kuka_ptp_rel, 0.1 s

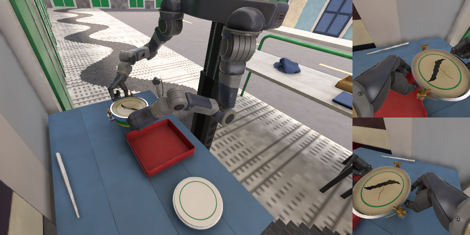R joints 84 48 -106 117 47 -48 47, 430 -119 111, -1 57 -82, 100 1 0, 16, tips 13 25 124, 15 68 125, 6 44 72, -10 41 65, -22 40 59. L joints 61 5 -68 114 31 -73 20, 435 49 109, -5 -58 -81, -100 7 1, 16, tips 13 -25 124, 15 -68 125, 6 -44 73, -10 -40 65, -21 -39 58. Torso joints 650. Base. Camera 639 555 577, -50 -59 -64, -79 60 7

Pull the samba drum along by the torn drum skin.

R: GRIP(15.3)
L: GRIP(15.5)
SET_base({forward -2.5, left -2.4, turn_left -0.19})
